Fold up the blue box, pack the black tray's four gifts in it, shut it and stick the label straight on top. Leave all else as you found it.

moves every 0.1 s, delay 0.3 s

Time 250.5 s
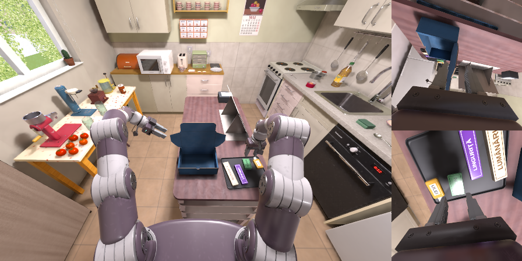C544 R588667369500600500400500502044e570567316 L459640388573568506492500600040e434574323

R528496499501493499500
R522497499501494499500
R512501499
R504505499
R500504499
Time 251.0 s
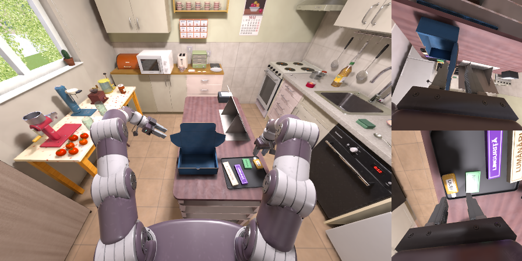C544 R602666368500600501400500491044e576569316 L459640388573568506492500600040e434574323

R499501499500500500500
hold
hold
R491498499500502500500
R482497499500504500500
R473495499499506500500
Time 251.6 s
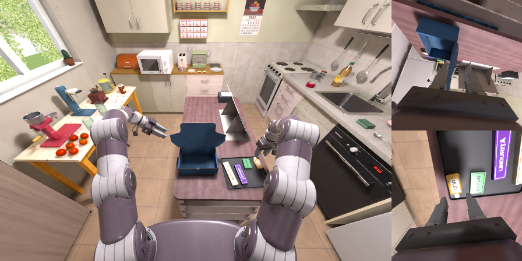C544 R604668369501600501401501489044e578571316 L459640388573568506492500600040e434574323

R469494499499508501500
R470495499499507501500
R477497499500505501500
R487502499500503501500
R496505499
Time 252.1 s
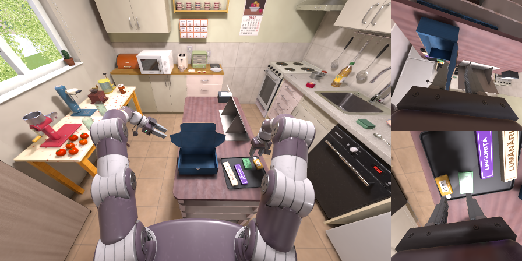C544 R594666369500600500400500498044e572568316 L459640388573568506492500600040e434574323

R500505499
hold
hold
hold
R508497499500498499500
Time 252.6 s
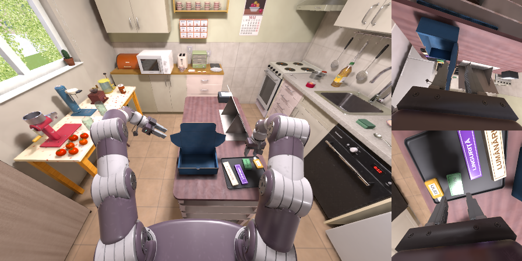C544 R588668369500600500400500503044e569567316 L459640388573568506492500600040e434574323

R517496499500496499500
R526496499501494500500
R531496498501492500500
R530496498501492499500
R523496498501494499500
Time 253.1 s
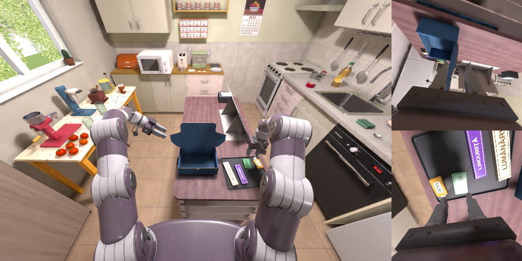C544 R593667369500600500400500499044e571568316 L459640388573568506492500600040e434574323

R512501499
R503505499
R500504499
hold
hold
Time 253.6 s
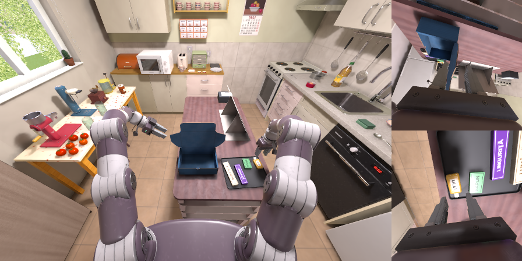C544 R604666368500600501401500489044e577570315 L459640388573568506492500600040e434574324

hold
R492498499500502500500
R483498499500504500500
R473496500499506500500
R469495500499508501500
R471496499499507501500
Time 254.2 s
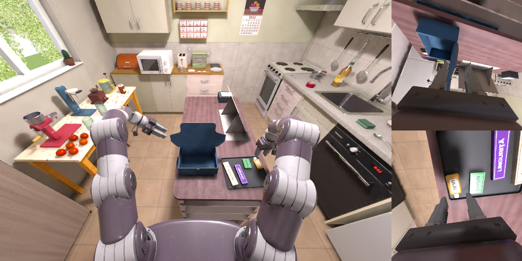C544 R603667368501600501401501490044e577570316 L459640388573568506492500600040e434574323

R478497499500506501500
R488502499
R496505499
R500505499
R500501499500500500500
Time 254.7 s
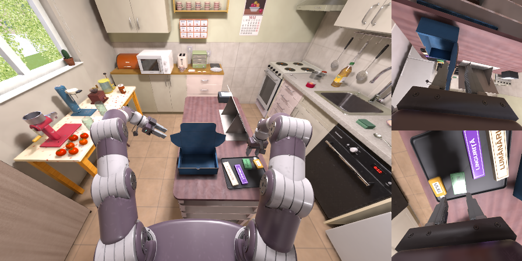C544 R589666369500600500400500502044e570567316 L459640388573568506492500600040e434574323

R500499499
hold
R501499499
R508498499500498500500
R517497499500496500500
R526496499501494500500
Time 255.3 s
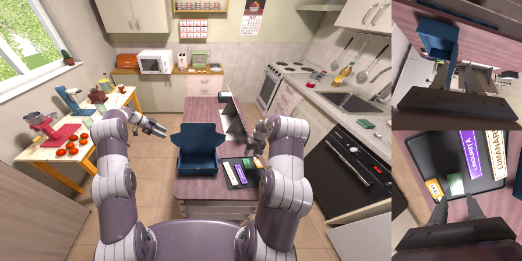C544 R588668369500600500400500503044e570568316 L459640388573568506492500600040e434574323

R531495499501492499500
R529495499501493499500
R522497498501495499500
R512502498
R504505499
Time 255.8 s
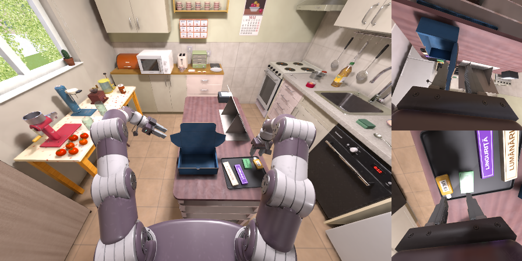C544 R598666369500600501400500494044e575569316 L459640388573568506492500600040e434574323

R500504500
R499501499500500500500
hold
hold
R492497499500502500500
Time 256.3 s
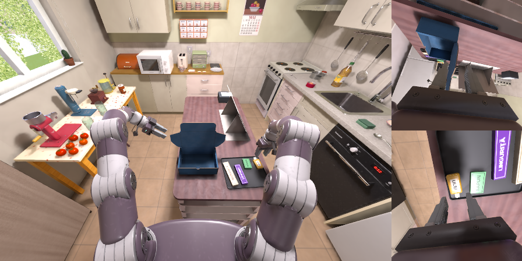C544 R604667369501600501401501490044e578571316 L459640388573568506492500600040e434574323

R482496499500504500500
R473496499499506500500
R468496499499507501500
R470495499499506501500
R477497499499505501500
